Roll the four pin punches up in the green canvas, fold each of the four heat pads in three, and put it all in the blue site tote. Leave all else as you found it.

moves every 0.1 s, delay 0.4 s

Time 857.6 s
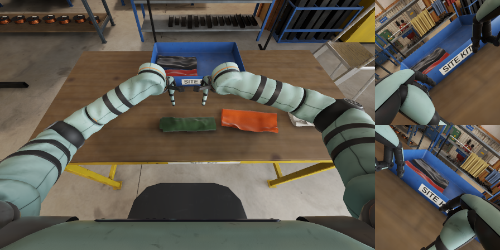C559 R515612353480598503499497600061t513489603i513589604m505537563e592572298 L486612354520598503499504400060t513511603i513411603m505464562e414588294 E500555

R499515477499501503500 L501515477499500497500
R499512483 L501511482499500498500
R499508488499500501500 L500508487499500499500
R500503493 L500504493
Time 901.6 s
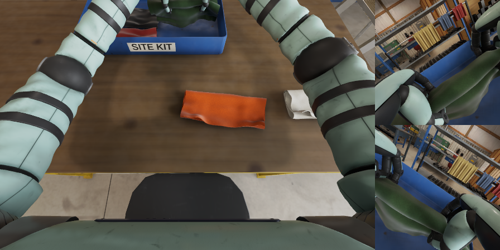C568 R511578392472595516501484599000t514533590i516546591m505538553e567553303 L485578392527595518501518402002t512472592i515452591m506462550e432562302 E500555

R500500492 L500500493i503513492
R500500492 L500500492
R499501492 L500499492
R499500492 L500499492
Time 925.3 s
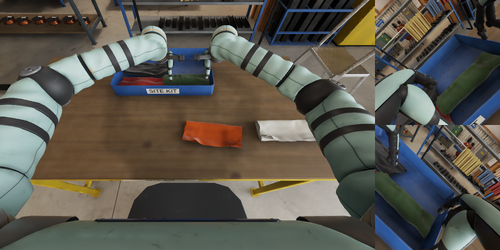C559 R519602381491600502497498600051t513496603i514583604m505538579e579564306 L482602381509600502497502400080t513510603i517411604m503411605e420557309 E500555

hold
R508499493t500505501i500495501m500498500 L507498494t500499501i500502501m500501500
R517499487t500509501i500489501m500491500 L516499488t500493501i500507501m500507500
R524500480i500487501m500487500 L524501483500501501500t500488501i500512501m500512500
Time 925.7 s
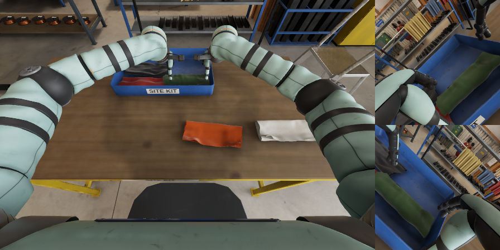C559 R519602381491600502497498600081t513490603i517589604m503584605e579564306 L482602381509600502497502400080t513510603i517411604m503411605e420557309 E500555

R529502476500501500500t500506500i500494500m500494500 L529502479t500487501i500511500m500512500
R530503474500502500500t500505500i500496500m500495500 L529502477500501500500i501504500m500505500
R528503473i500498500m500499500 L527503476500502500500t500501499i501502500m500504500
R524504473499501499500t500514500i500490500m500494500 L523503476t500504498m500502500
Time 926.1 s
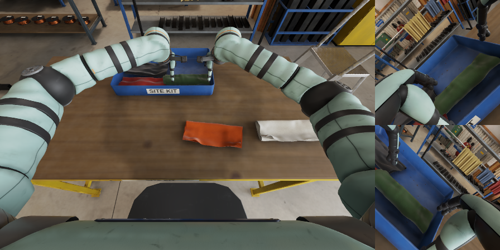C559 R523602379492600502497498600078t513494604i518584605m503586605e584564304 L485602379509600502498502400080t513510603i517413605m503412605e421557309 E500555

R521504473499502499500t500504500i500497500m500498500 L520504475500502500500t500503499i500501500m500501500
R518505472t500499500i500501500 L516505475t500493500i499506500m500503499
R516505470499502499500 L513505474500501501500t500497500i500501500m500501500
R512505469499502499500 L509505473500502501500t500493501i500504500m500502500e502501499
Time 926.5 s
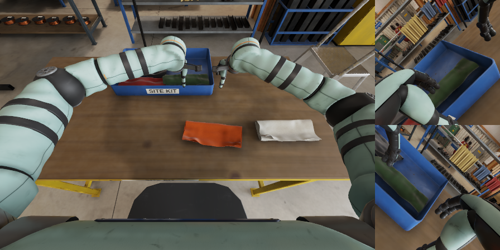C559 R535604368491600503499497600063t513501604i518576605m503577605e598566296 L497604370508600502495502400061t513497605i518423605m503423605e426559310 E500555

R508506469499502499500t500499500 L506505472t500501500i500498500m500499500
R506506467499502499500 L503505470499502500500m500499500
R505507464499503499500 L501506468499503501500
R504507463499503499500 L500506467500504501500
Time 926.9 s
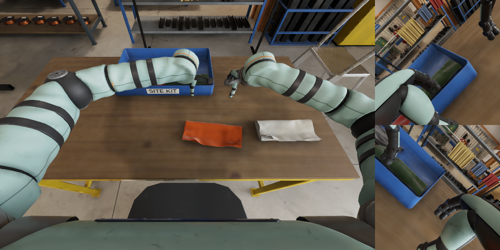C559 R544606356493600503502497600058t513504605i518574605m503575605e608567288 L505607359507600502493502400057t513496605i518427605m503425605e429561310 E500555

R503507462499503498500 L501507466500504501500
R503508463499503498500 L501509466500503501500
R503509464499503499500 L501510467500503501500
R502512467499503499500 L501511470
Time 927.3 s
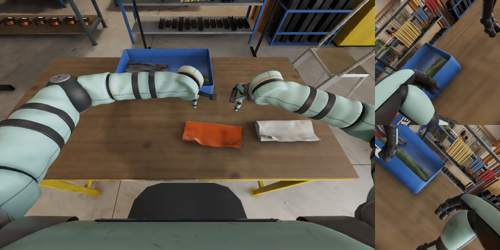C559 R548610342494600503506498600059t513503605i518575605m503575605e615567281 L507610346506600502490502401059t513497605i518425605m503425605e428563309 E500555

R501514472 L501513474499501501500
R500515478 L500515480
R500516484e501507493 L499516485e501509497
R500515490 L499515490
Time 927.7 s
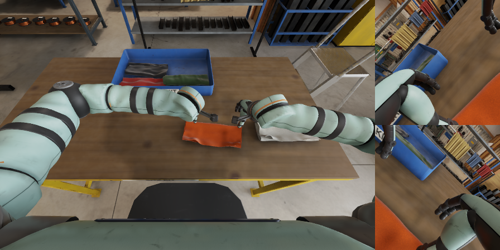C559 R549614326496600503510498599059t513503605i518575605m503575605e619569274 L508615332505600502484503401059t513497605i518425605m503425605e427567308 E500555

R500511493 L498511493
R499506496 L498505496
L499501498
hold
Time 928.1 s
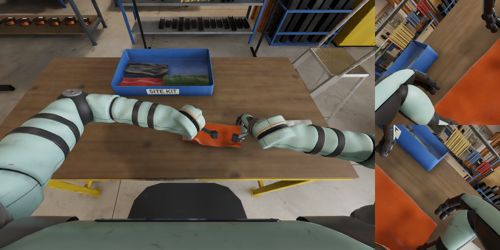C559 R550622316496600502512498599059t513503605i518575605m503575605e620573269 L508622323504600502483502401059t513497605i518425605m503425605e428572307 E500555

hold
hold
hold
hold
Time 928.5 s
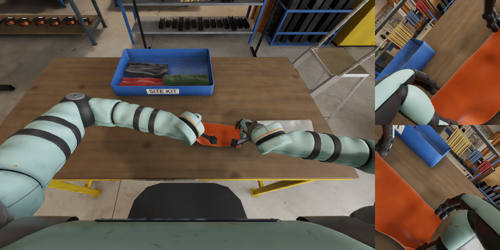C559 R550625314496600502511499599059t513503605i518575605m503575605e620575268 L508625321504600501483502401059t513497605i518425605m503425605e428574306 E500555

R499499500 L498498500
hold
L499499500
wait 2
R499499499 L499499497
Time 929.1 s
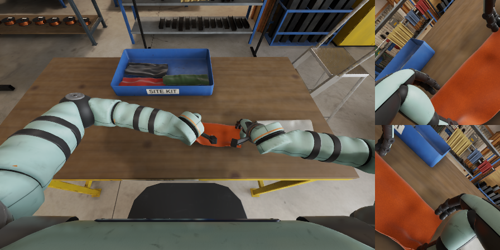C559 R550625315496600502511499599059t513503605i518575605m503575605e620575268 L508625321504600501483502401059t513497605i518425605m503425605e428574306 E500555

R499500500 L499501494
R499502500500501499500 L499503493
R499503500 L499504493500501499500
R499503500 L499505495
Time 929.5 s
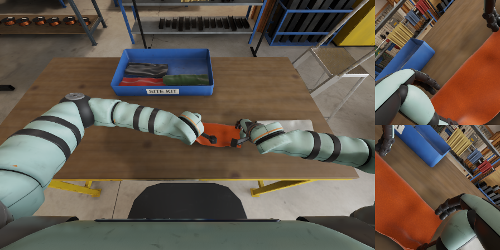C559 R550625315496600502511499599059t513503605i518575605m503575605e620575268 L508625321504600501483502401059t513497605i518425605m503425605e428574306 E500555

R499504500 L499506497
R499505500 L499507498
R499506500 L499507499
R499505499 L500505501
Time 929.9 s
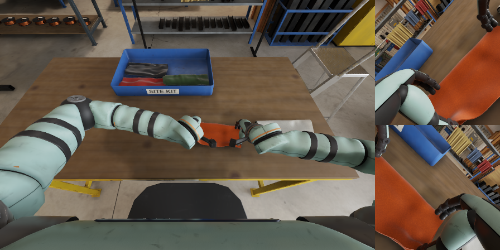C559 R550627315497600502512499599059t513503605i518575605m503575605e619576268 L508627319505600501483502402059t513497605i518425605m503425605e427576305 E500555

R499504499 L500503502
R499503500 L499502503
R500502500 L500501505
R499501499 L500499505
